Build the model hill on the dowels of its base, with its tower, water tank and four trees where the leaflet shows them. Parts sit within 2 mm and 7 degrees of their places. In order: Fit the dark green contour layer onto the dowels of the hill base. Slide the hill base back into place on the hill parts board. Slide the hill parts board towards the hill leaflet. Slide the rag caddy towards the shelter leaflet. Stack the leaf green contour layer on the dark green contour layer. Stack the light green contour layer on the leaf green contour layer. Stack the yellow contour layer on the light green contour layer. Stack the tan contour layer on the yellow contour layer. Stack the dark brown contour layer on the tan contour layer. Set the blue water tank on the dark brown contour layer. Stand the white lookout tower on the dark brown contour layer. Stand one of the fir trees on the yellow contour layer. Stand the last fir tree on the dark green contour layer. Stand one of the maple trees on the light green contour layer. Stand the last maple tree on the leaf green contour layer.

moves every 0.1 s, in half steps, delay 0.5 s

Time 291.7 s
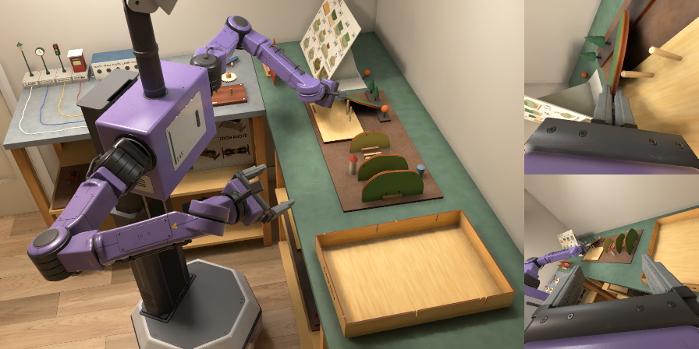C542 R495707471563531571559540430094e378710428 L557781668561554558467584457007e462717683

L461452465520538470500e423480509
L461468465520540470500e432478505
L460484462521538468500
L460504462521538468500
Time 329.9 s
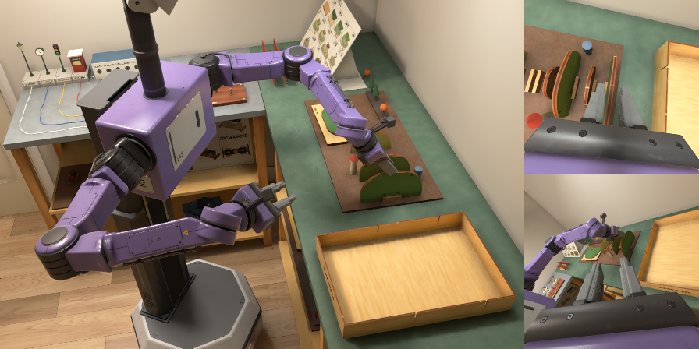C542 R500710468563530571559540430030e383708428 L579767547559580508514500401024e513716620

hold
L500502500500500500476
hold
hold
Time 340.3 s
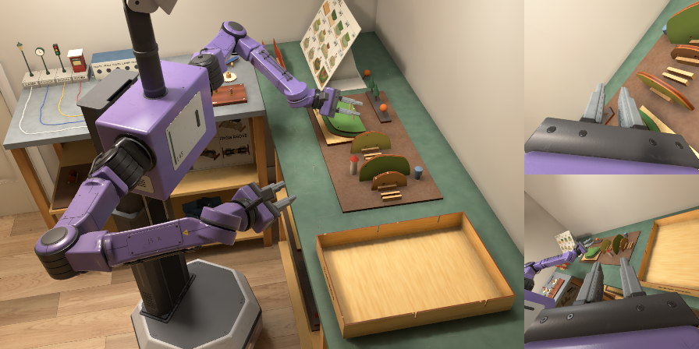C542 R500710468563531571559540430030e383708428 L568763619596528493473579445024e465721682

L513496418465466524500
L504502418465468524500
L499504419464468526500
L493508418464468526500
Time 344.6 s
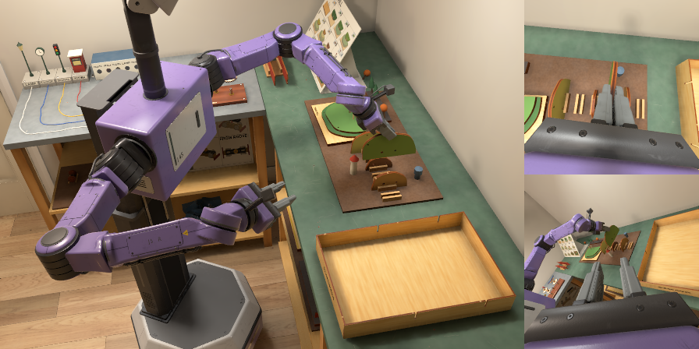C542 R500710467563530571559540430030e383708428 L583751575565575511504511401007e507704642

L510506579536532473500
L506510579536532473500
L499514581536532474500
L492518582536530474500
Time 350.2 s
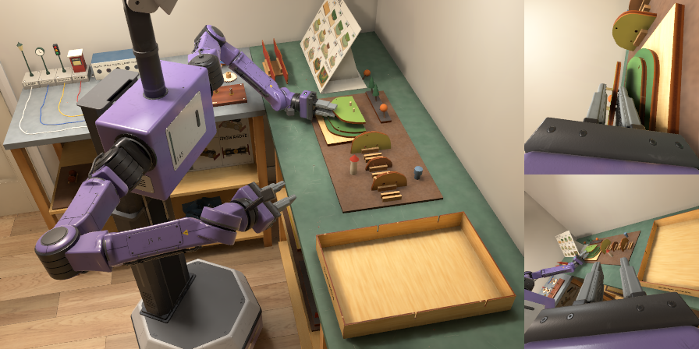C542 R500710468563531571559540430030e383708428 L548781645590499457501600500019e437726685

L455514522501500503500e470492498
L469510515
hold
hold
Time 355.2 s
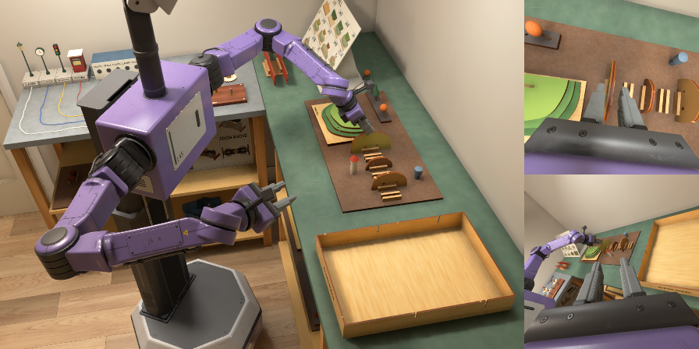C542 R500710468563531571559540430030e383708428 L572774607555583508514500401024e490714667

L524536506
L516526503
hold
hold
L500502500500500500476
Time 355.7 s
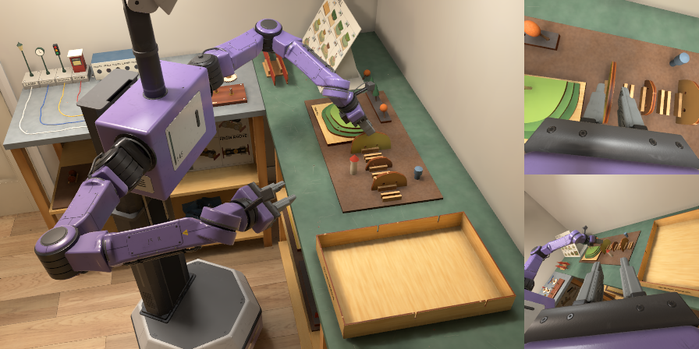C542 R500710468563531571559540430030e383708428 L573776607555583508514500401024e490714667

hold
hold
hold
L500496500
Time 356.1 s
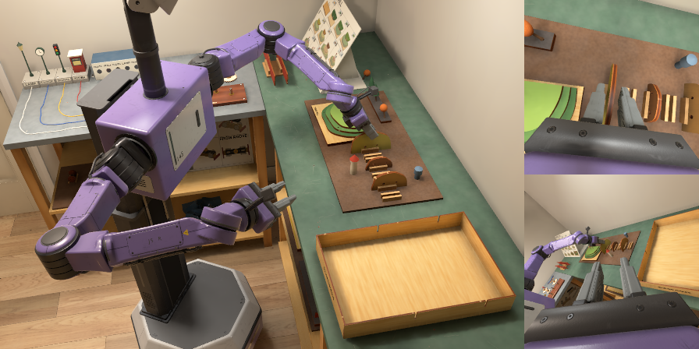C542 R500710468563531571559540430030e383708428 L576780607555583508514500401024e492715665

L502476501
L502452501503502499500
L502432501510510493500
L502426501519518487500
L504428502529524480500
L505434502533528475500
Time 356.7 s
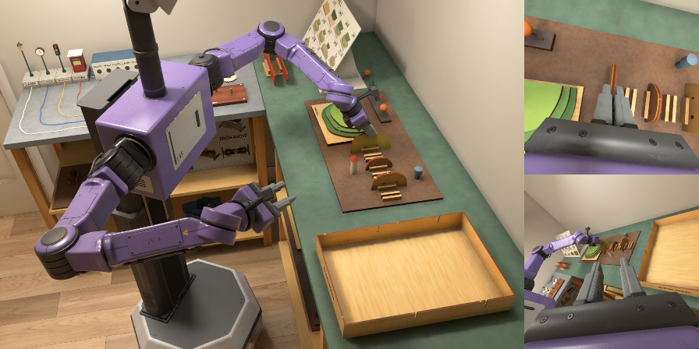C542 R500710468563531571559540430030e383708428 L576780607555583508514500401007e492715665

L508442506536530474500
L508450510536530474500
L512458517536530474500
L512466523534530474500
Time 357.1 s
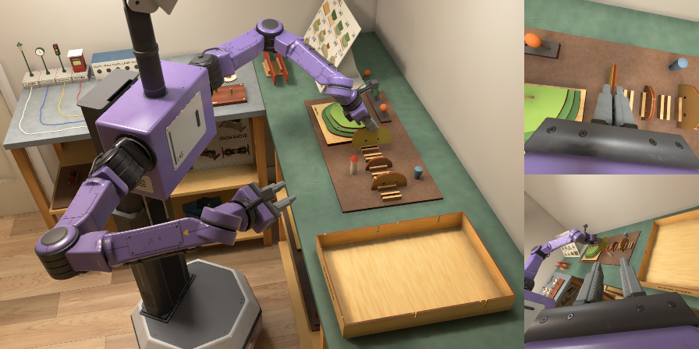C542 R500710468563530571559540430030e383708428 L576771607559581509509505400007e490713666

L516474532534530474500
L518482537534530474500
L520492542536530474500
L522498547536530474500
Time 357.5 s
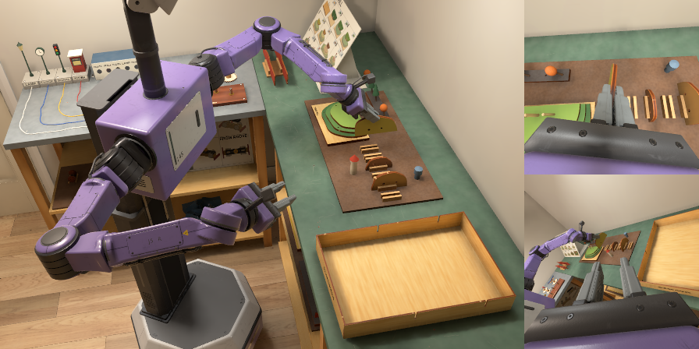C542 R500710468563531571559540430030e383708428 L577762608570570513495522403007e488712668

L523504552536530474500
L522508558534530474500
L515510559534530474500
L509514559533530475500
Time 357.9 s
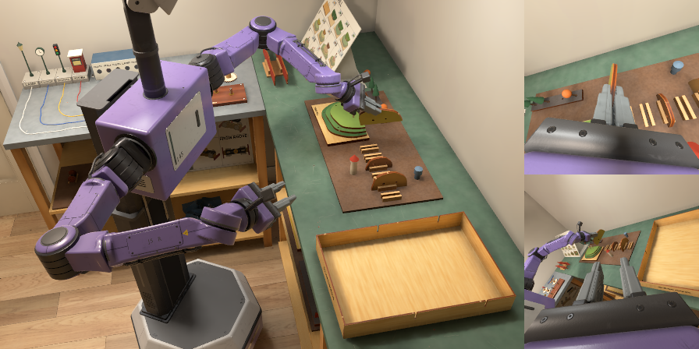C542 R500710468563531571559540430030e383708428 L580758613581558512485540410007e484714672

L496516557535530476500
L486516555536530474500
L472518553536530474500
L460518550534530474500e427510526
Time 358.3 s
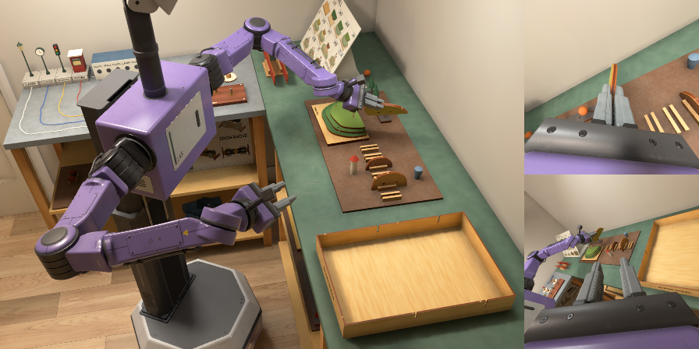C542 R500710468563531571559540430030e383708428 L583759621589544508478558422007e477717676

L447520549534530474500e419512523
L437522546536530474500
L427524546536530474500
L418524542536530474500
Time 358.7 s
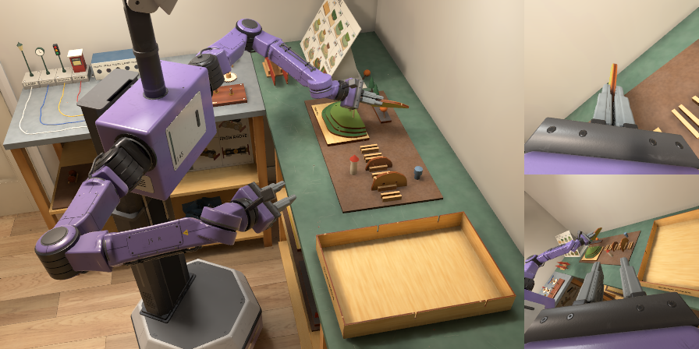C542 R500710468563531571559540430030e383708428 L583761629595531501476574437007e468720681

L413526542536530474500
L411528537536530474500
L416532535535530476500e402534493
L423536529535530476500
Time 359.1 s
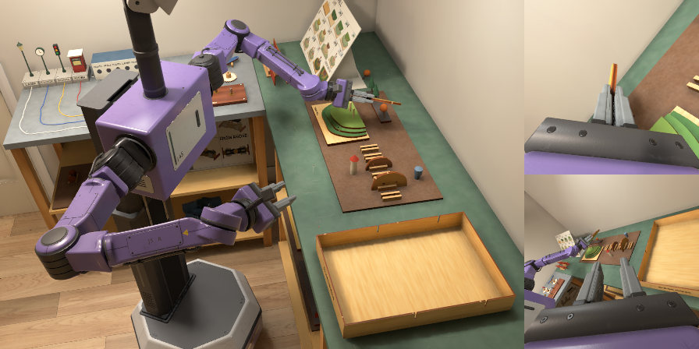C542 R500710468563531571559540430030e383708428 L576764637598519491479587455007e455722684

L439540523534528478500
L452540514531528479500
L470534504526524481500
L481528498520520485500
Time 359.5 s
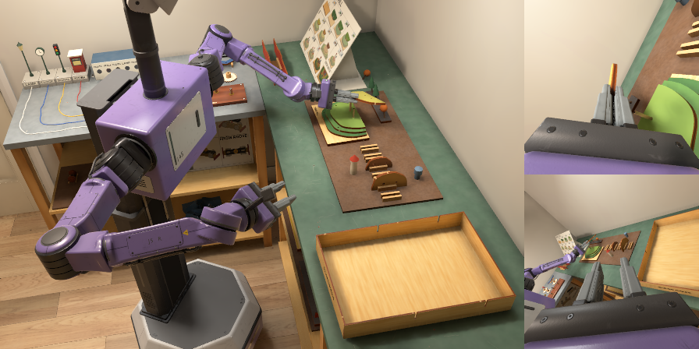C542 R500710468563531571559540430030e383708428 L563767643597508478486596475007e437729685

hold
hold
hold
L500500500
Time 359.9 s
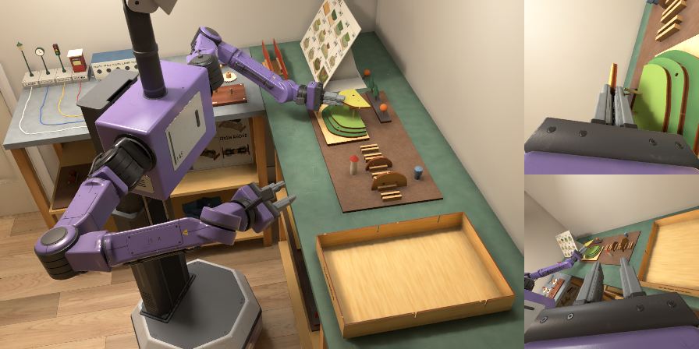C542 R500710468563531571559540430030e383708428 L554773647594502466495600493007e435726685

hold
hold
L499504502503502499500
L499508502
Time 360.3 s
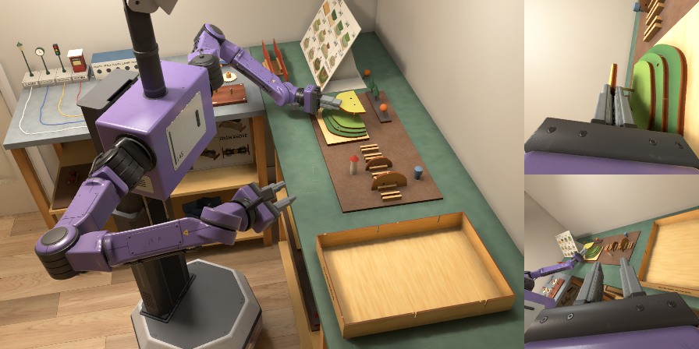C542 R500710468563531571559540430030e383708428 L552776647591500459500600499007e437725685

L499512502
L500514500
L500512500
L500514500
L500514500
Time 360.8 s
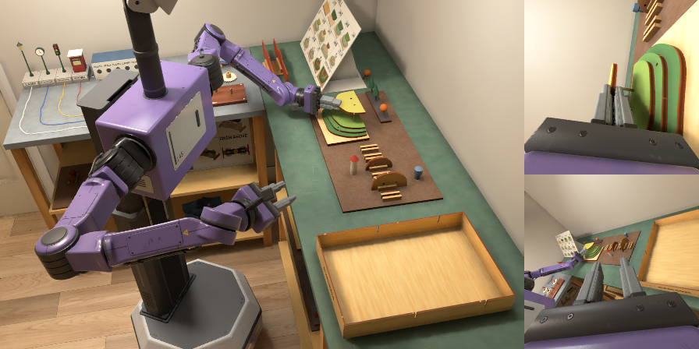C542 R500710468563531571559540430030e383708428 L552777647591500459500600500007e438725685

L500516500
hold
hold
hold
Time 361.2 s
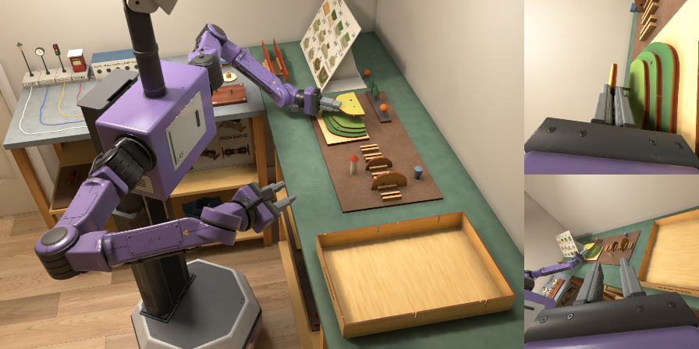C542 R500710468563531571559540430030e383708428 L552778647591500458501600501007e439725685

hold
hold
L500502500
L500504500500500500512
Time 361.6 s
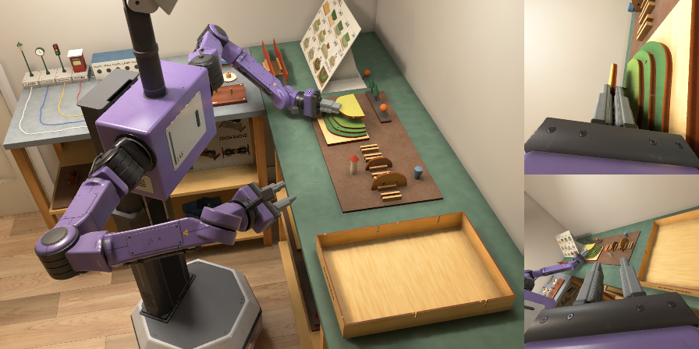C542 R500710468563531571559540430030e383708428 L552780647591500458500600501007e440726685

hold
L500504500
hold
L497502503
L481504509
L464510517e470498499
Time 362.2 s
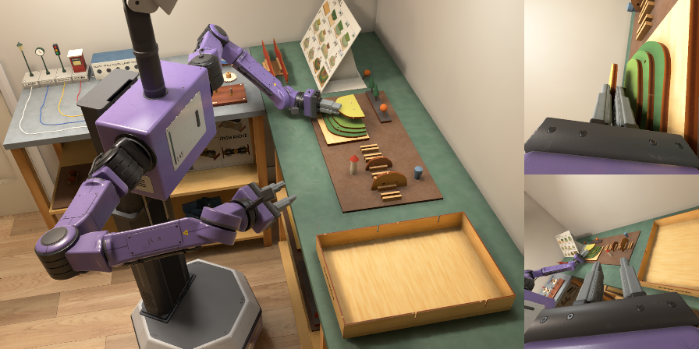C542 R500710468563531571559540430030e383708428 L552781647591500458500600501019e440726685

L451512522
L451512522
L465508515
hold
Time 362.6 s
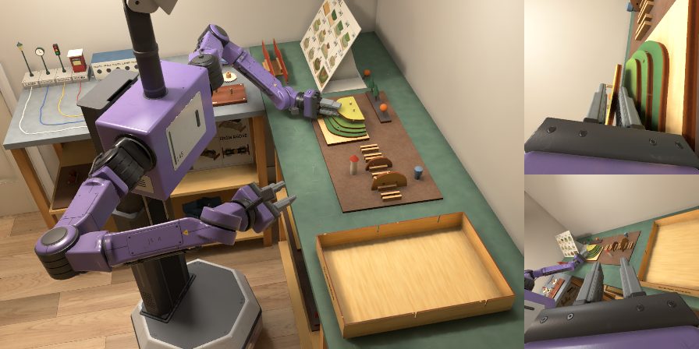C542 R500710468563531571559540430030e383708428 L552781647591500458500600501019e440726685

hold
hold
L499500502
hold
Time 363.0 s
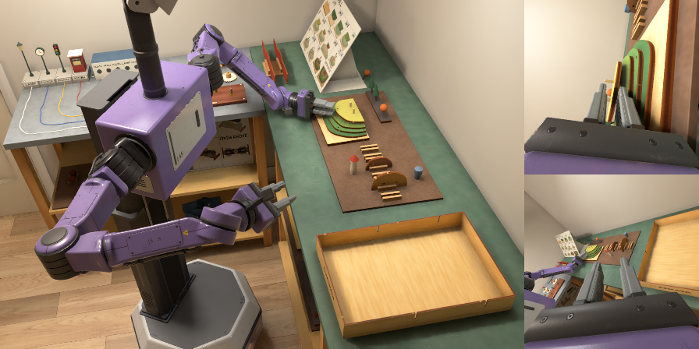C542 R500710468563530571559540430030e383708428 L545783650591500459500600501019e435725685

L499498502
L500490500494494504500
L502480501487488509500
L504468502477480516500
L505458502471476520500
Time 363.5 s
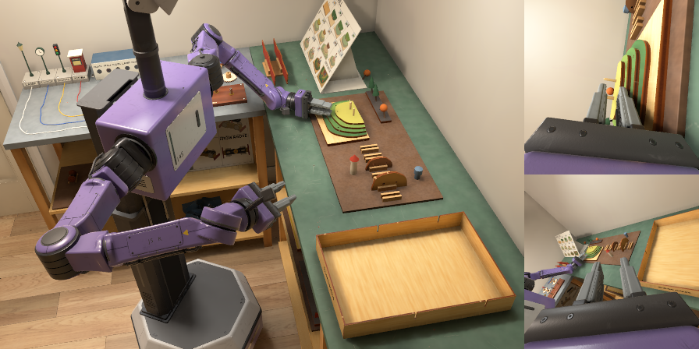C542 R500710468563531571559540430030e383708428 L544783650591500458500600501019e435725685

L508454497465472524500
L512452492463470525500e441524484
L518452484463470525500e447542481
L524452476463472525500e475522491
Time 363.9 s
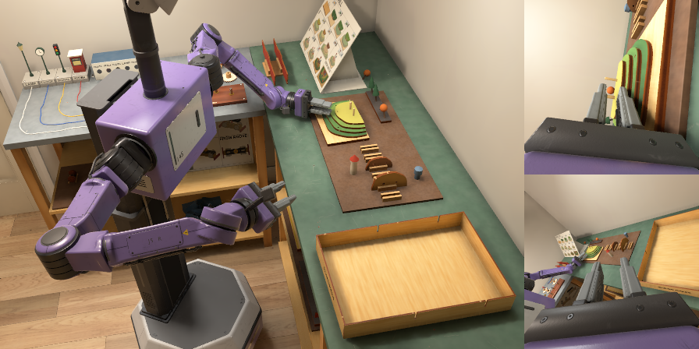C542 R500710468563531571559540430030e383708428 L544782651592501461498600497019e432724685

L533452460463472525500e525486507
L544456445463472525504e574454520
L560464426464472527500e622442522
L574474408464470527500
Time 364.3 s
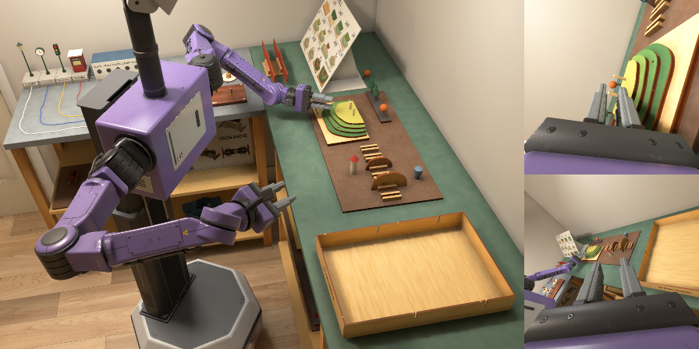C542 R500710468563531571559540430030e383708428 L546775651597507475488597479019e424726683

L583478395465470528500
L587480386465470528500
L585482380465470528500
L580482376465470528500
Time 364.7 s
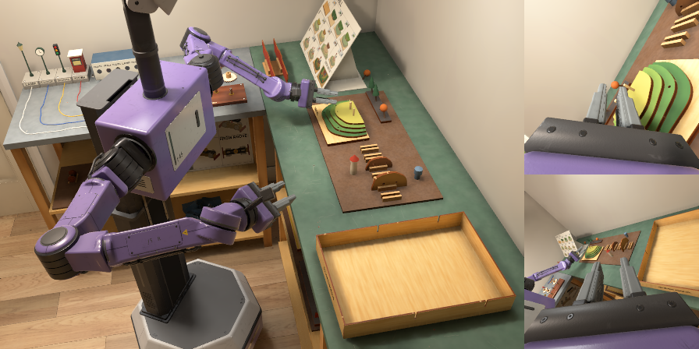C542 R500710468563530571559540430030e383708428 L551767645598514487482589459023e430723685

L571486372464470527500
L563490370464470527500
L550496369464470526500
L539500370464470526500e635482401
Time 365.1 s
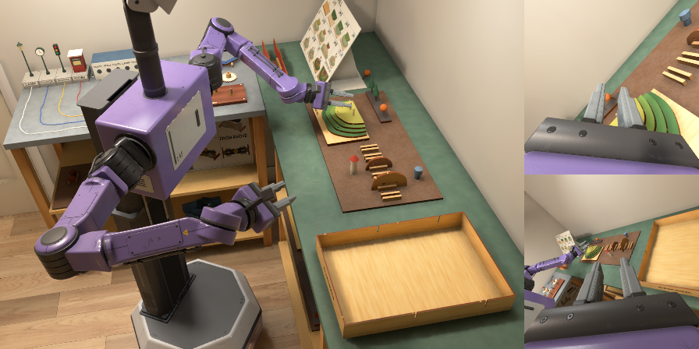C542 R500710468563531571559540430030e383707428 L563763630597526498478577441023e456719684

L525508371464470526500e616484399
L514514372464470526500e602490395
L501522371464470526500e590496393
L491528373462470527500e577500392
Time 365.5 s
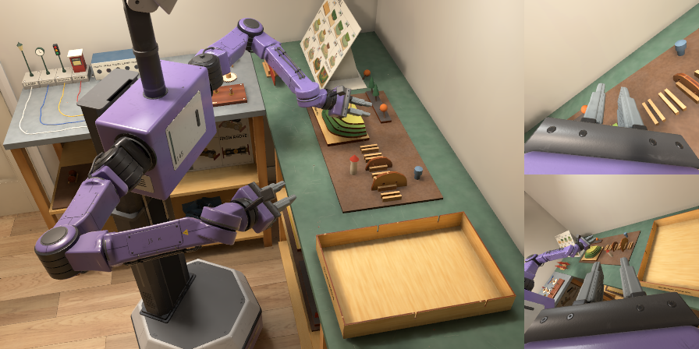C542 R500710468563531571559540430030e383707428 L575761612592540506479562424023e482717673

L485534373462470527500
L482536375462470527500
L485540383464470526500
L488544396464470526500
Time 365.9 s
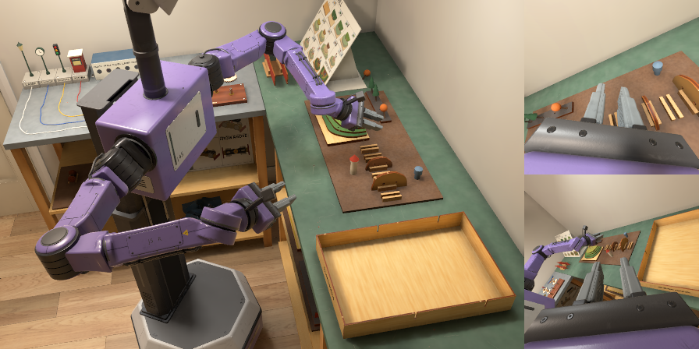C542 R500710468563531571559540430030e383708428 L579762593584553512485544411023e498715658

L498548418465472524500
L507552440466472522500
L515548463472478518500
L515540481478482514500
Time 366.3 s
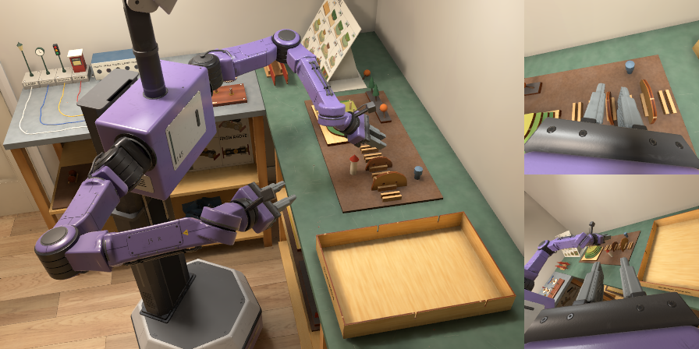C542 R500710468563531571559540430030e383707428 L577767576575565513493527404023e506715646

L512526492
hold
hold
hold
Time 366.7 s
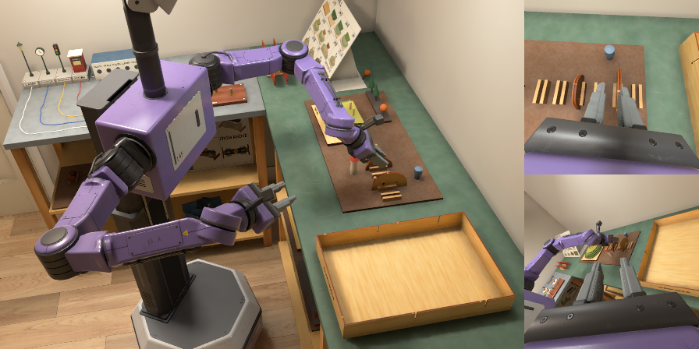C542 R500710467563531571559540430030e383707428 L577774561563577510508507401023e511720632

hold
L511514500499500502500
L521526503
L527536503
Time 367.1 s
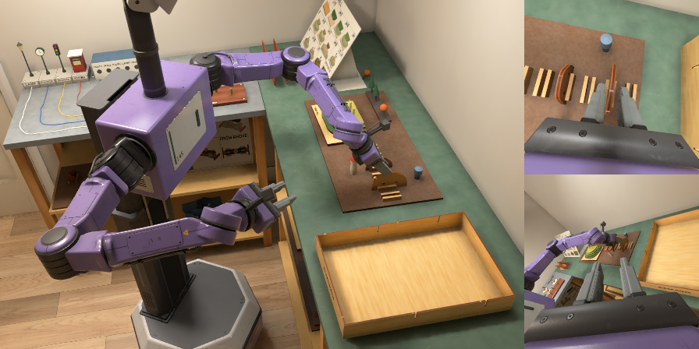C542 R500710468563531571559540430030e383707428 L579779560559581508514500401023e511722630

L525534503
L518526504
hold
hold
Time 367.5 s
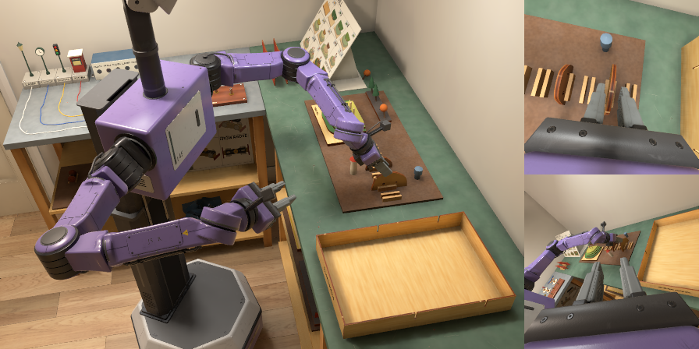C542 R500710468563531571559540430030e383707428 L580780560558581508514500401023e511723630

L500502500500502500477
hold
hold
hold
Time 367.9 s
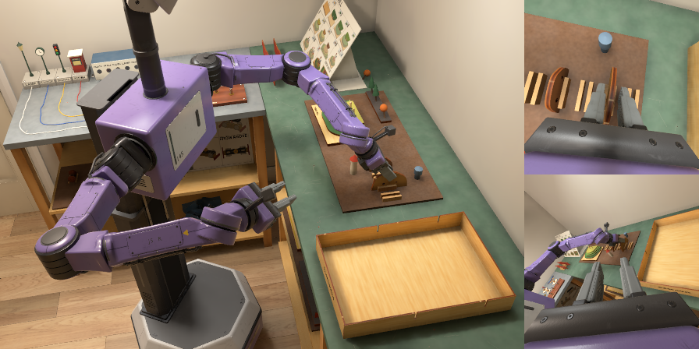C542 R500710468563531571559540430030e383707428 L583785560558581508514500401023e511725628

L500496500
L500476500
L499450502501500498500
L498424510508506493500
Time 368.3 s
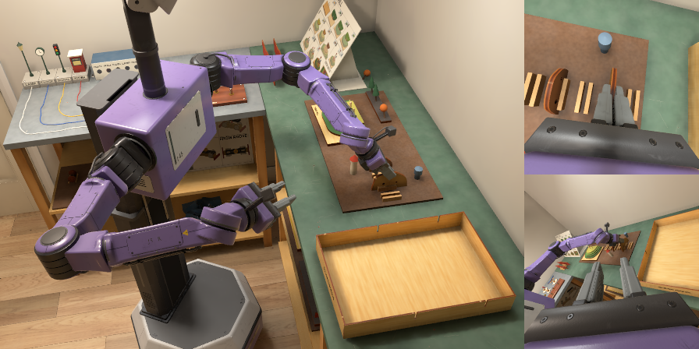C542 R500710468563531571559540430030e383707428 L583785560558581508513500401007e511725628

L496412523517514486500
L491424544526522481500e489464548
L485442563531526479500
L480464579533528475500
L478476587536530474500
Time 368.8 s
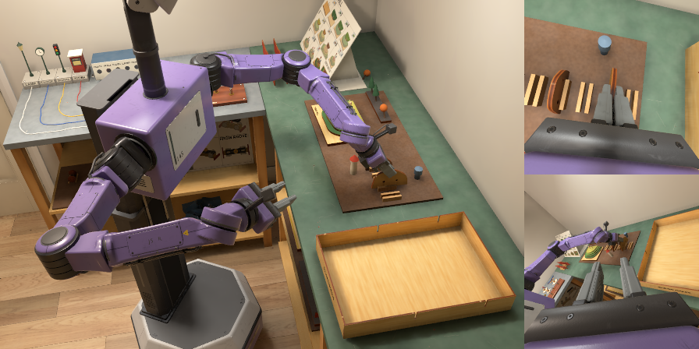C542 R500710468563531571559540430030e383707428 L583779560559581508513500401007e512723629

L477484590536530474500
L476488592536530474500
L474488591536530474500
L474490591536530474500
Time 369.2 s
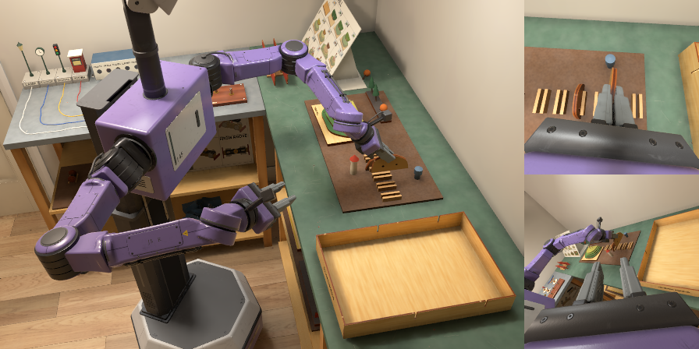C542 R500710468563530571559540430030e383708428 L581769568568573511501514401007e509717638

L474490591536530474500
L474492591536530474500
L472494591536530474500
L473496589536530474500
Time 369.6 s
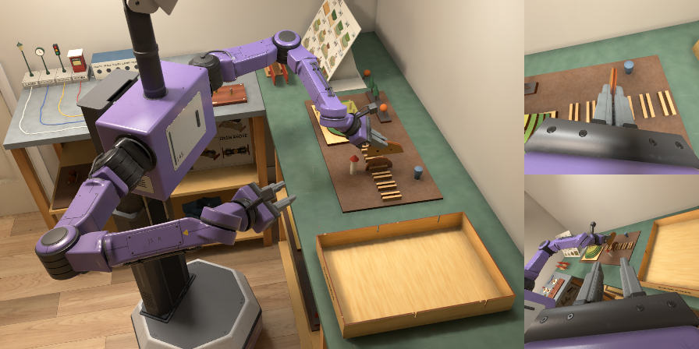C542 R500710468563530571559540430030e383708428 L578767581579560511489532406007e503716651

L471498588534530474500
L473500589534530474500
L473502589534530474500
L473504589536530474500
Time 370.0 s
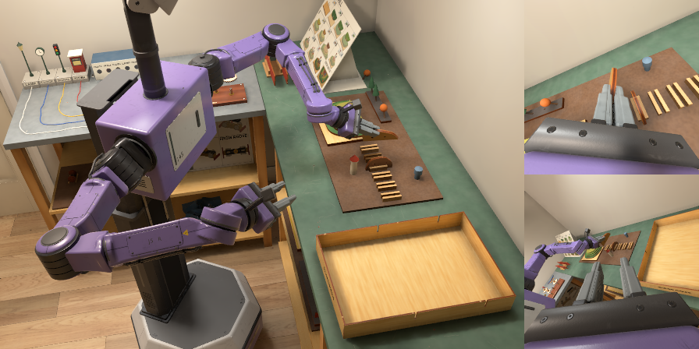C542 R500710468563530571559540430030e383708428 L574766595588547508480551416007e493717664

L471506588536530474500
L471508588536528474500e393500542
L469508587536530474500e395494534
L469510587536530474500
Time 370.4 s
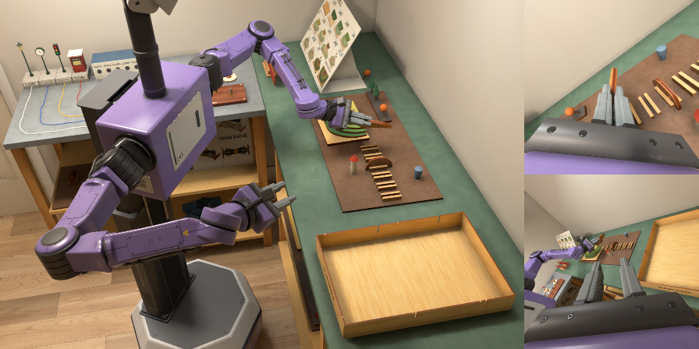C542 R500710468563530571559540430030e383708428 L570765608594534501476567430007e478719676

L469512587536530474500
L468514586536530474500
L468518585536530474500
L469520583536530474500
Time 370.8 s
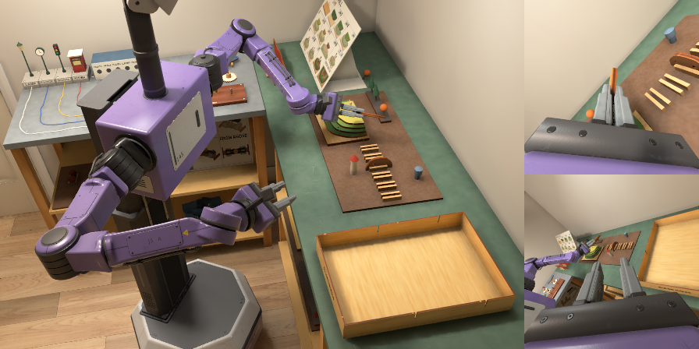C542 R500710468563530571559540430030e383708428 L566766621597522492477582447007e462720683

L471524575536530474500
L472528566537530477500
L477532551535530476500
L481534537531528479500
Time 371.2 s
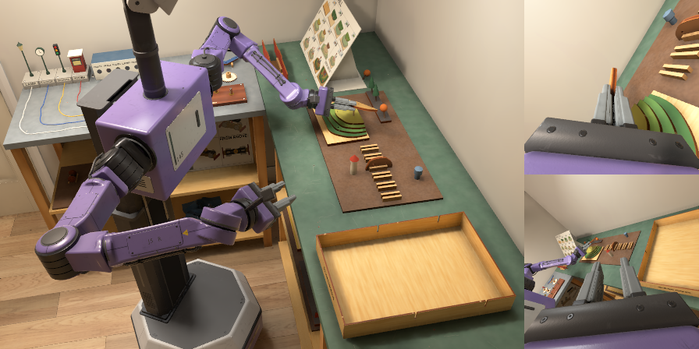C542 R500710468563530571559540430030e383708428 L562768634597511480483593466007e448719686

L486532520526524481500
L491526509521518488500
L495516502513512491500
hold
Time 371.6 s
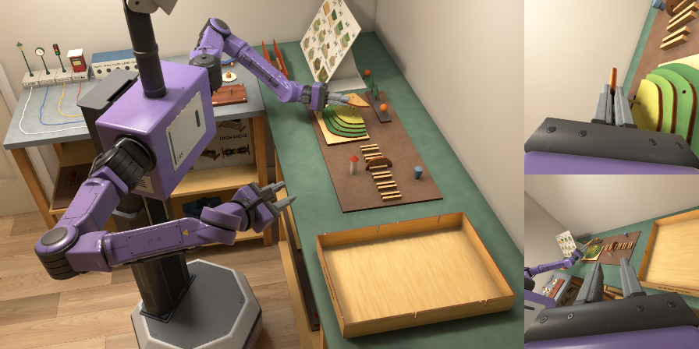C542 R500710468563531571559540430030e383708428 L558772645594503467491599486007e442719686

hold
hold
hold
hold
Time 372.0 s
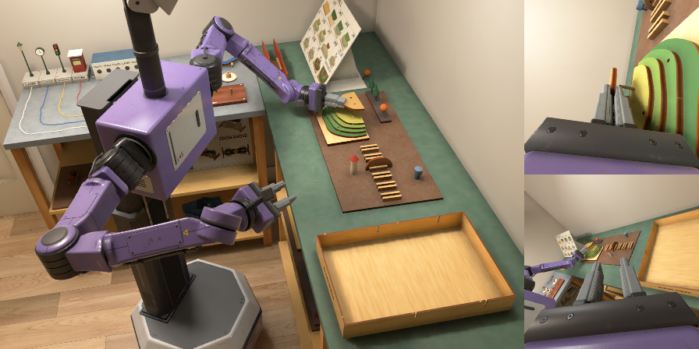C542 R500710468563531571559540430030e383708428 L556776648590500457499600499007e446719686

L501504498
L501506498
L503510499
L502512501
L500514500
L500514500
